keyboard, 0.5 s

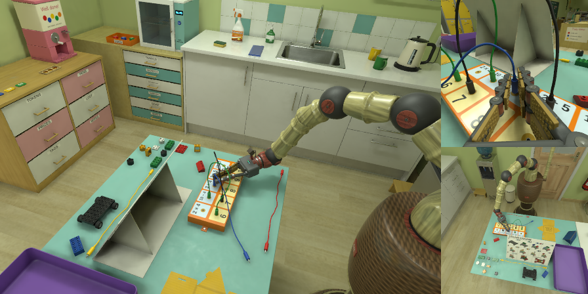R 38 814 856, -90 17 -41, -42 -1 91, 12. Base. Camera 887, 4 60 80, 100 -6 0

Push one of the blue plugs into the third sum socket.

> f3 w1 x12
